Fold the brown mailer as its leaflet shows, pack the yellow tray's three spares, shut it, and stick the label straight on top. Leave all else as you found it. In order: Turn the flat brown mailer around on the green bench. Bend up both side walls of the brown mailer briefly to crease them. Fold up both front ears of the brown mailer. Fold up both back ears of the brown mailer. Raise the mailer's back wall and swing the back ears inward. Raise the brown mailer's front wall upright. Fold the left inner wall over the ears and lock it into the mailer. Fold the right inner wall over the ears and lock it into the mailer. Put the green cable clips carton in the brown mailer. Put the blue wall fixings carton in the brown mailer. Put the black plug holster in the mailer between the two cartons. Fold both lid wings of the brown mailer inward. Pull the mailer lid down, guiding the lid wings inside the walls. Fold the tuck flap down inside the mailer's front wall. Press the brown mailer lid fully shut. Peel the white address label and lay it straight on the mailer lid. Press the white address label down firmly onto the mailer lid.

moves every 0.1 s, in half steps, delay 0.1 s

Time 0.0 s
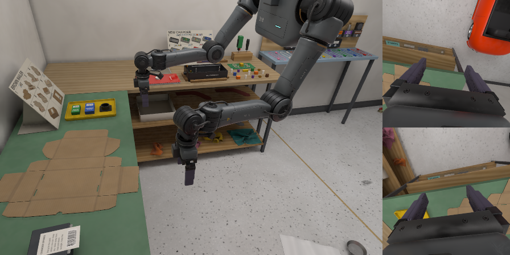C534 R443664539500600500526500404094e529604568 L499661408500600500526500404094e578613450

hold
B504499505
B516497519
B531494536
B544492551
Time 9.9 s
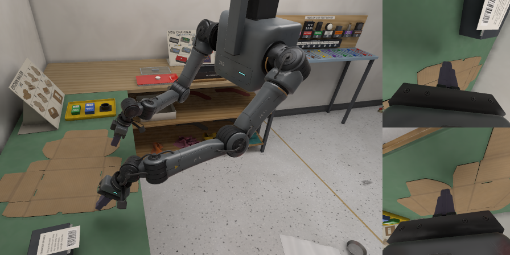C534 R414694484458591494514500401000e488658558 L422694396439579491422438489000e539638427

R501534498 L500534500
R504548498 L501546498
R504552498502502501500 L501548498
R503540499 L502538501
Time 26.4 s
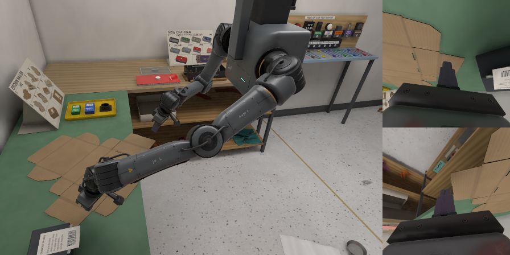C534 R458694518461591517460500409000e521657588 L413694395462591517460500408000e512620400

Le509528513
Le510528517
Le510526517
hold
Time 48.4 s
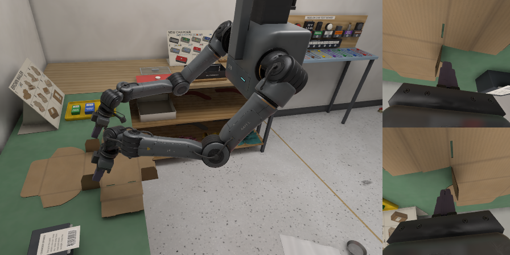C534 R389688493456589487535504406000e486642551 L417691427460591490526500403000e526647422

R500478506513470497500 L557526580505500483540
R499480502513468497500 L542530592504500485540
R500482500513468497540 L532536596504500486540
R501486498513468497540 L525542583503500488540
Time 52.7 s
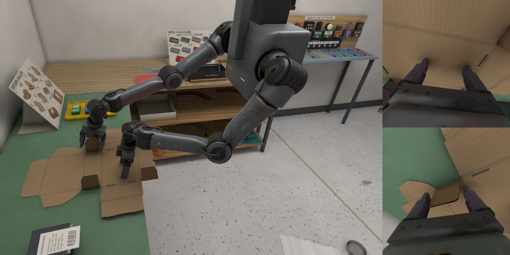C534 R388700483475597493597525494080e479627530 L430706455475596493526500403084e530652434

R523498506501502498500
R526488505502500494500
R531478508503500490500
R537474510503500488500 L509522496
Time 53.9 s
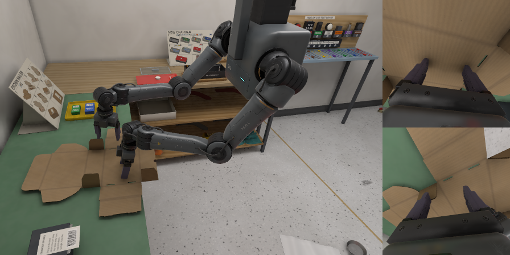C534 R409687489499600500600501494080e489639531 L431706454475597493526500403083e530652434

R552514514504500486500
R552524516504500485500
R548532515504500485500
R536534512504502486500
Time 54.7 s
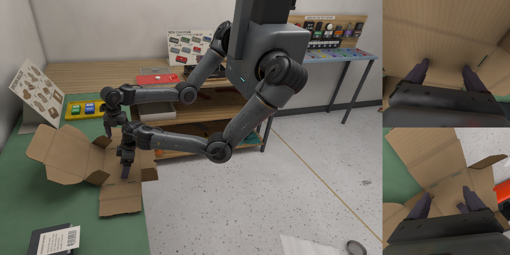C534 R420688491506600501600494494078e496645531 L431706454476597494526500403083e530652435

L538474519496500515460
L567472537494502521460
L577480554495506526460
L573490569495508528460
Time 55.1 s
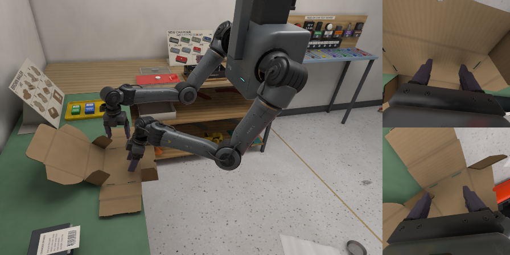C534 R420688491506600501600494494078e496645531 L442700462461592491524500403051e543658427

L566498580495508528460
L559502580495510526460
L556504575498510524460e447450436
L555506573498508522466
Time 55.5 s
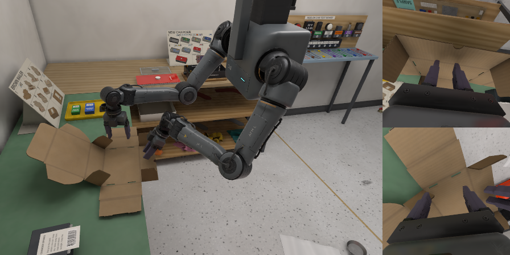C534 R420688491507600501600494494078e496645531 L455700479443582491517501401020e539651410

L553506572496508522500
L555508575496508522500
L535530569497506520500
L509556560495504517500
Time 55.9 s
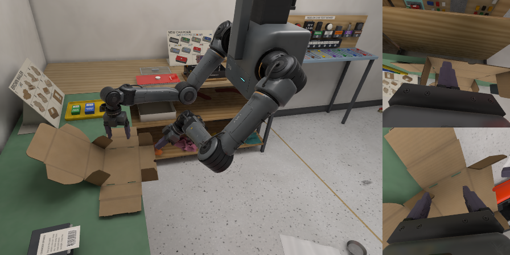C534 R420688491507600501600494494078e496645531 L465703494429570492512501401000e519638414

L480562544496504514500
L459556528500502508500
L450538507
L452512493500500500500
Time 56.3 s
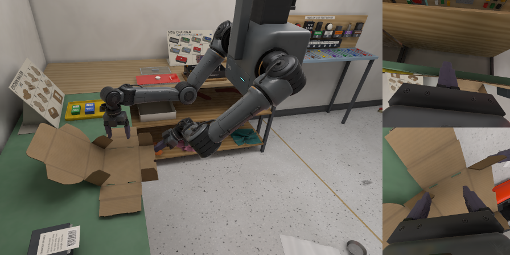C534 R420688491507600501600494494078e496645531 L457714500424565492511500401000e515638426

L471484492
L490462497501500498500
R500504500501500496500 L500452500501502496500
L495452497499500496500
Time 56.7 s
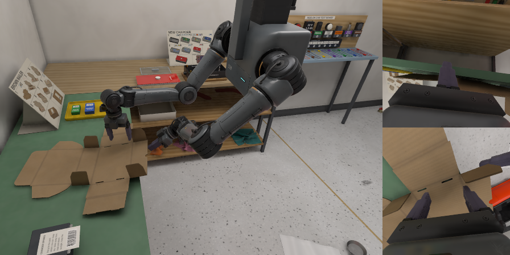C534 R421691492510599502599490493080e496645531 L453707500425566492511501401000e515638423

L488454497499500496500
R500500500 L484456498501500496500
L479460494501500496500
L471464492499500496500e508504494
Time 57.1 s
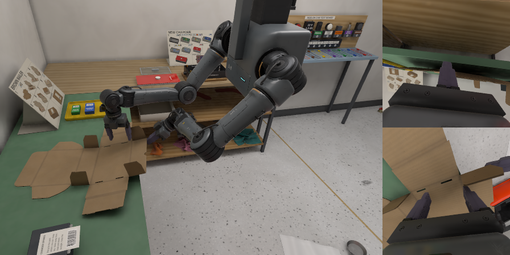C534 R421691492510599502599490493080e495644531 L449697499427568492511500401000e517639419

L463470490499500496500e507506498
L459476489501500496500e508508502
L462486488501500496500e505508503
L467492491
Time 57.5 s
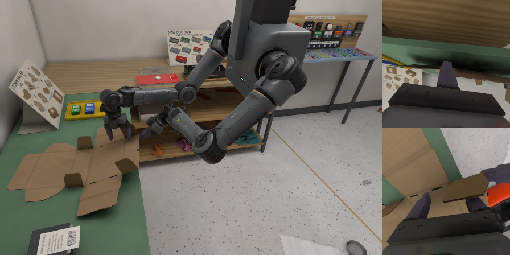C534 R421691492510599502599490493080e495644531 L441692496430571492511500401000e519640420

L481496495
hold
L496498499
hold
L496498499
R503504505499490496500
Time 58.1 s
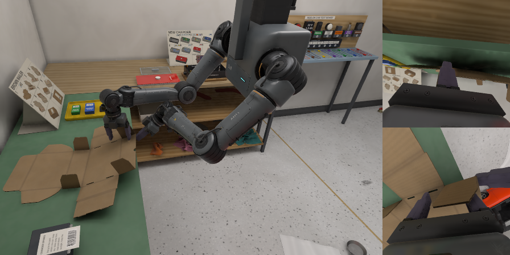C534 R420690492510599502599490493079e495644531 L439692496430571492511500401000e519641420

R506506510500478494500
R505508514498472491500
R507508514498470491500
R507508514498472491500
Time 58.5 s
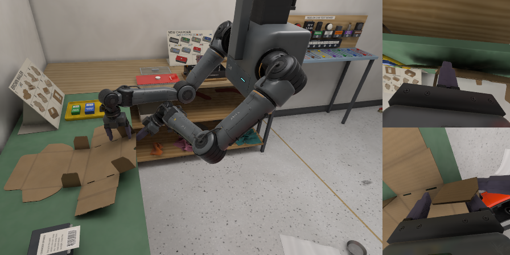C534 R421691494515599503598485509079e494643530 L439692496430571493510500401000e519641420

R505510514500474494500
R506510510498482499500 L501496498
R507512506499494504500 L504496499
R507512504499498504500 L515496500
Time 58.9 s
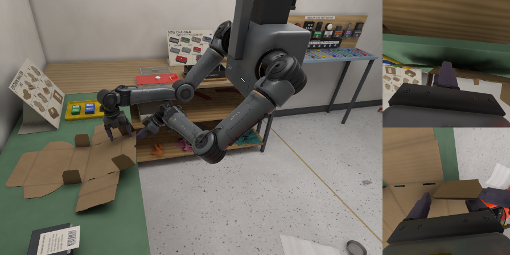C534 R421691496516599503596483524079e494643530 L439692496430571493510500401000e519641420

L525492498
L534488480501498498500
R501504502501500502500 L545488456502496494500
R500498500500500506500 L546490429501494490500
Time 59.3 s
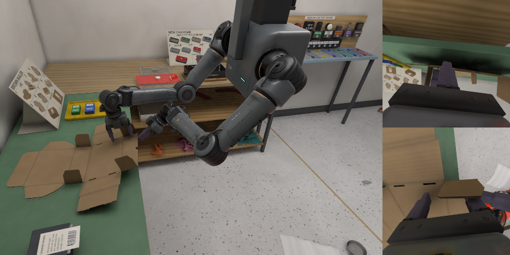C534 R422693496515599503596484525080e495644531 L445690493431572492512500401000e523642414

R499494498497500510500 L540488411502492486500
R496492499497500512500 L536486404502492484500
R496490499496500514500 L537486402502492486500
R496490499496500514500 L537486402502492486500
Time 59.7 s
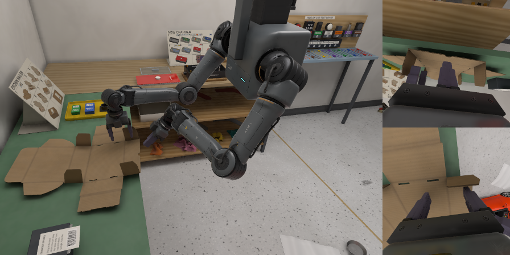C534 R421691496508600502597492525080e498647532 L455687473439579490517501401000e544652406

R497492497497500512500 L533486401504492486500
R498494499498500508500 L526490401504492486500
L516492403501492488500
R500502500 L499500404501494488500
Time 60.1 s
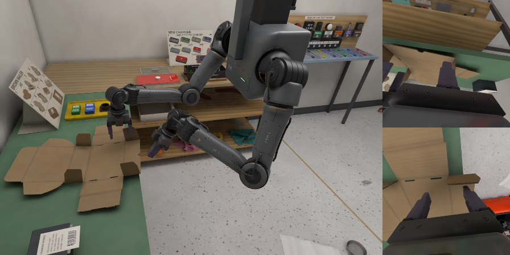C534 R421690496500600500597500525080e500649533 L462685451449585489522501403000e566661415

R502506501 L482506404501496490500
R503508503 L470514405501498490500
R503508503 L461516407502498492500
R502506501 L456518410502500492500
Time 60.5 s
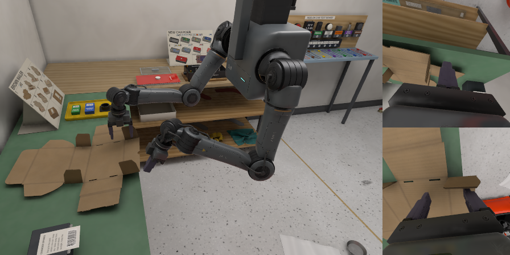C534 R422691496500600500597500525080e501649534 L458687430457589489524500403000e565664430

R504506501 L454516409502500492500
L455516407502500492500
L456516408502500494500
R500502500 L458516410502500494500e438474461
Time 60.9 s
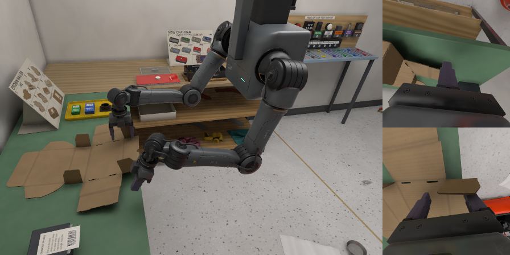C534 R422692496500600500597500525080e502650534 L449691409462592491524501403000e552662431

L461516413500500492500e439470450
L469512430500498494500
L479508455501498496500
L491504479
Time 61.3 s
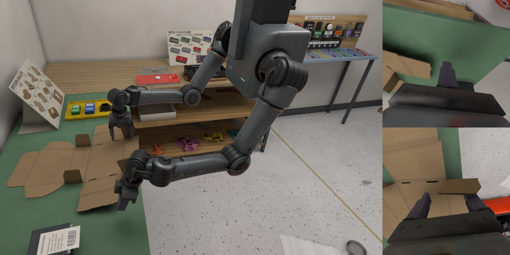C534 R422692496500600500597500525080e502650534 L441694392467594492525500403000e541656423

hold
hold
hold
L498500499
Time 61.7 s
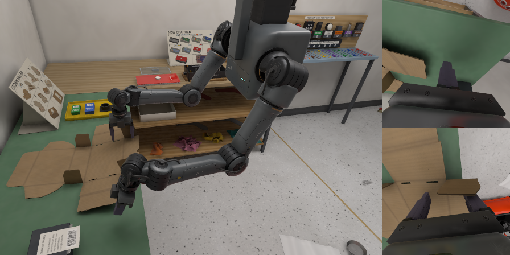C534 R422692496500600500597500525080e502650534 L441695390467594492525500403000e541656422

hold
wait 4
R498498499
hold
hold
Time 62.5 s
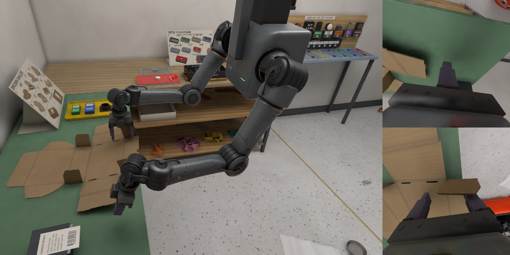C534 R422692496500600500597500525080e501650534 L440695390467594492525500403000e541656422

hold
R500498500
R499494502
R499492502
R502492501
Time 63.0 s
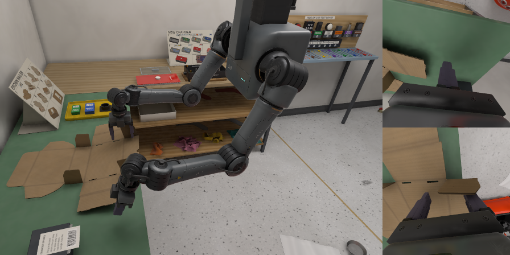C534 R422691496500600500597500525080e501650534 L440695390467594492525500403000e541656422

R502492501
R502492501
hold
hold
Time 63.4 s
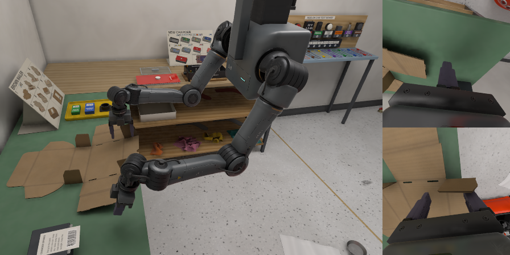C534 R422689497500600500597500525080e502650533 L440695390467594492525500403000e541656422

R502504501
R504506501
R504508501
R504508501
